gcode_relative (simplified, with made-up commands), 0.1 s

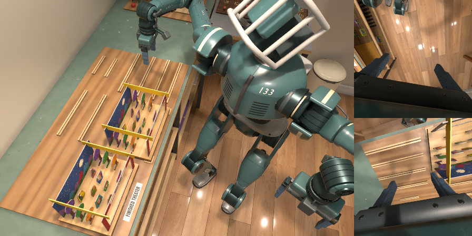R 147 -455 244, 0 0 -100, 89 46 0, 82. L 350 327 328, 0 0 -100, 0 100 0, 110. Base. Camera 754 224 1046, -45 -37 -81, -68 74 4

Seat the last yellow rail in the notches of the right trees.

T1 G91 G1 X0.4 Y-0.2 Z-0.3 A0.0 B0.0 C0.0 S110.0
